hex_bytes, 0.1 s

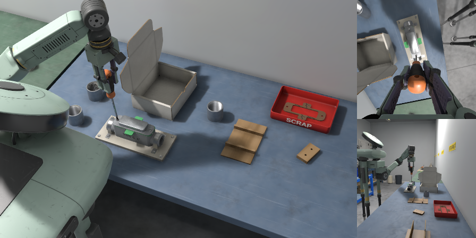R -257 1013 1127, 1 100 0, -64 1 -77, 31. Base. Camera 1249, -3 72 69, 100 5 0

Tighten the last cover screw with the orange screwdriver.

8008008008047FFA9DFF9800800800
